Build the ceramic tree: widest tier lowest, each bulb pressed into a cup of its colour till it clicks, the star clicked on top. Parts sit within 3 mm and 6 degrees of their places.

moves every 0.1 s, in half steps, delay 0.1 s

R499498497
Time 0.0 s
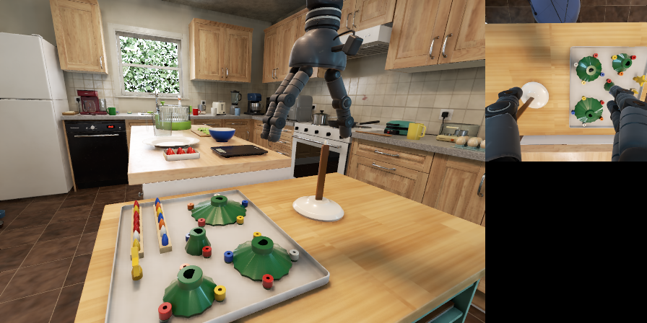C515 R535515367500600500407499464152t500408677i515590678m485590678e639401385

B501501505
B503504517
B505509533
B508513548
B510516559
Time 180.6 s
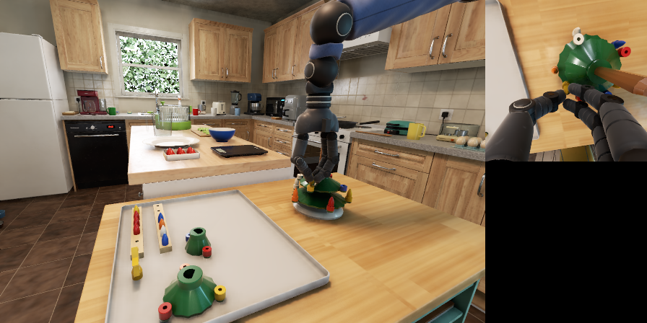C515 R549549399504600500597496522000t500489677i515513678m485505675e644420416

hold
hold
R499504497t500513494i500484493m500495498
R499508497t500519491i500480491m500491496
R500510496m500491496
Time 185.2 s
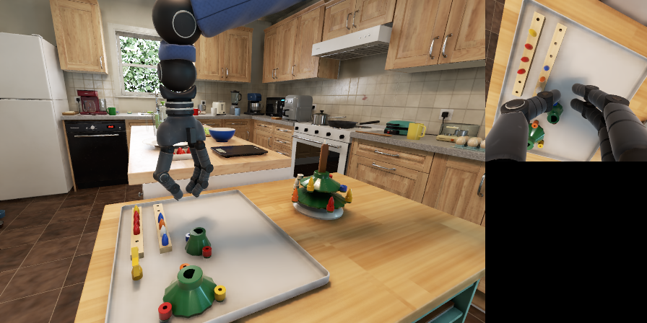C515 R462555380502600502570497571018t500479676i515519678m485519678e561423390

R447512486501490503500
R463512490501494503500
R475516492502496501500
R487518495502496501500
R495520496
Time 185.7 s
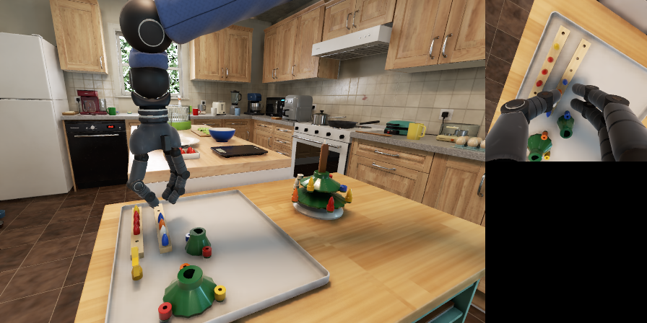C515 R453560378501600503566497575018t500479676i515519678m485519678e552428384

R501516498
R501510498
hold
R499500497
hold
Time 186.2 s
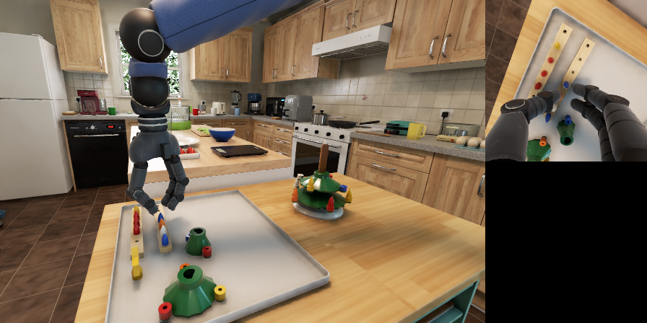C515 R453563378501600503565497576018t500479676i515519678m485519678e551430385

hold
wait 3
R501504498
R501512498
R501522498
R501526498t500504500i500496500m500497500
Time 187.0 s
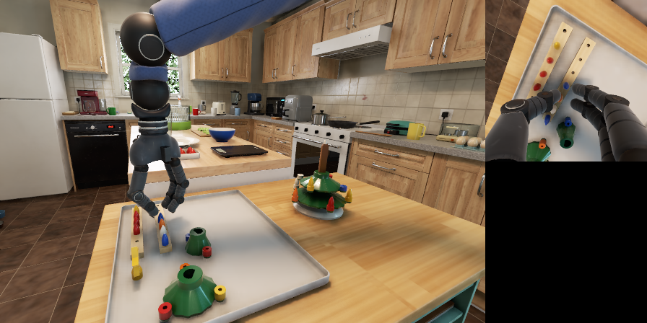C515 R453566378501600503566497575018t500479676i515519678m485519678e551432385

R501522498i500495500m500496500
R499514497t500504500i500495500
R499506497t500504500i500495500m500496500
R501502496t500504500i500495500m500496500
Rt500504500i500495500m500496500
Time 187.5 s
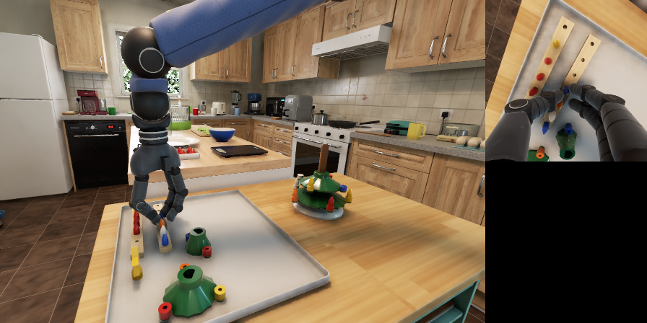C515 R452570378501600503566497575006t500485676i515513678m485514678e550434385

Rt500505500i500499500m500496500
Rt500499500m500496501
R501498498m500496501
Rt500502499i500498499m500501500
Rt500507498i500495498m500499498
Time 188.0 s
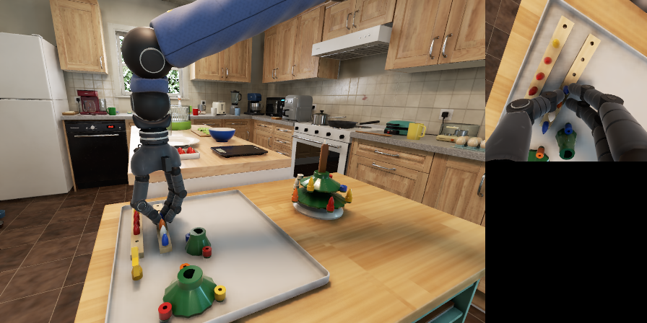C515 R453570378501600503566497575003t500485677i515513678m485509679e550434385

Rt500510496i500493497m500496497
Rt500511496i500491497m500494497
R499496497t500509496
R499488497t500508497i500490496
R499480497m500499500
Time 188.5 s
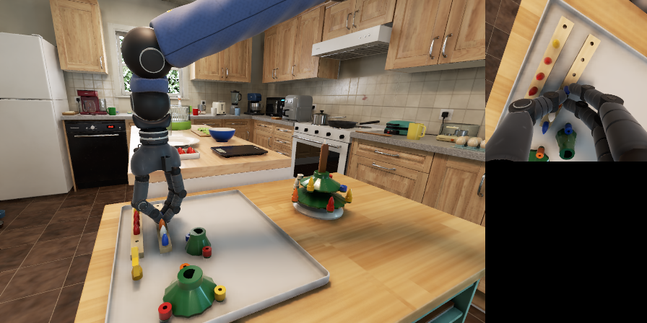C515 R452570378501600503566497575000t500490676i515513679m485505675e550434385

R499468497i500489496
R501456496
R511436498
R528424500
R561436504
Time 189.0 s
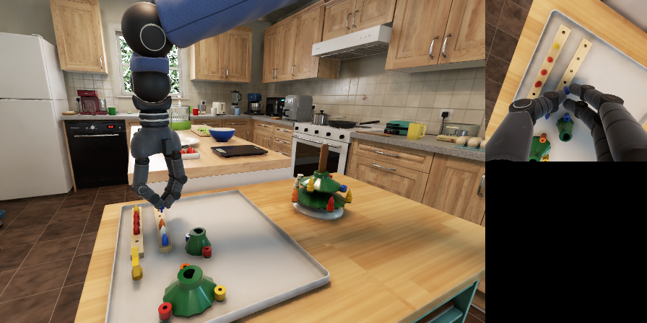C515 R455556379500600504566497575000t500490676i515513679m485505676e555425386

R593462508
R608478510e584472548
R610484510e586474544
R610486510
R610486508
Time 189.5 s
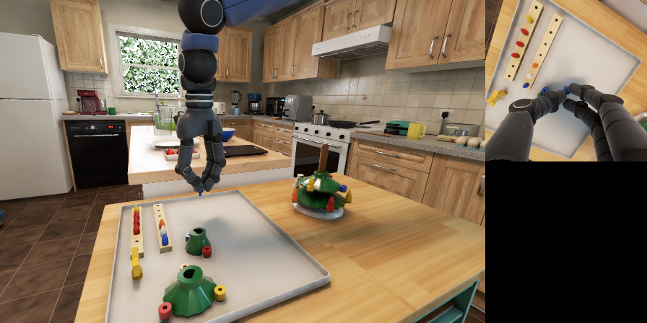C515 R483550382500600504565497576000t500490676i515513679m485505676e580416398

R610486508
R612486509
R612486511e594484528
R612486509
R610484508499500497500
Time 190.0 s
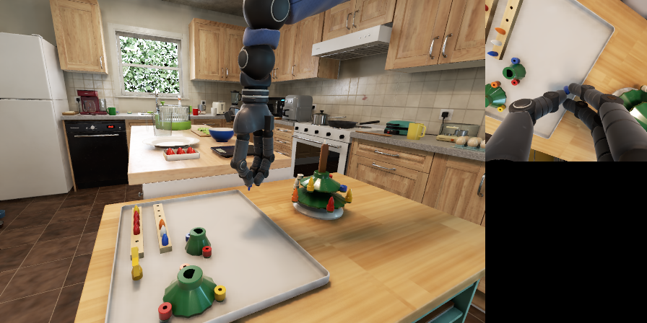C515 R513546385500600504566497575000t500490676i515513679m485505676e607411407

R610486508
R610486510
R610484510e607498512
R610484510e609498506
R609484512e612504505
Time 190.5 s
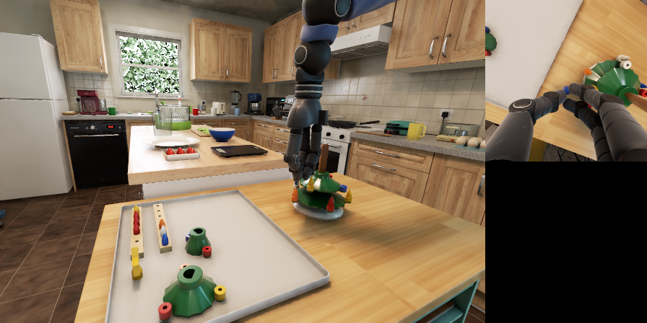C515 R543543389500600503566497575000t500490676i515513679m485505676e637409411

R608484516499500497500i500488495e615510502
R607486522e618516499
R595488531e609520495
R580490537e595522494
R555498536e566522496
